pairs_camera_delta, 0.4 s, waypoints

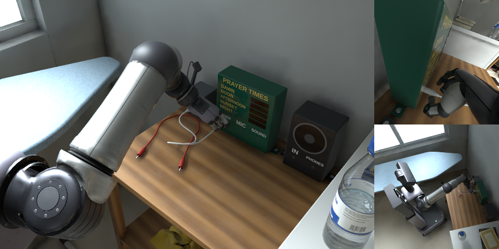R 90 -6 1044, 39 47 80, 65 47 -59, 18, tips 14 18 90, 14 61 91, 5 37 64, -8 34 58. Base. Camera 1473, -1 -78 -63

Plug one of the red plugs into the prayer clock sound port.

position x=-68 y=+15 z=-71 rotation rx=+0.8 ry=+18.1 rz=+18.8 grip=-1 thumb thumb_x=+0 thumb_y=+0 thumb_z=+0 index index_x=-1 index_y=+0 index_z=+0 middle middle_x=+0 middle_y=+0 middle_z=-1 ring ring_x=+0 ring_y=+0 ring_z=-1
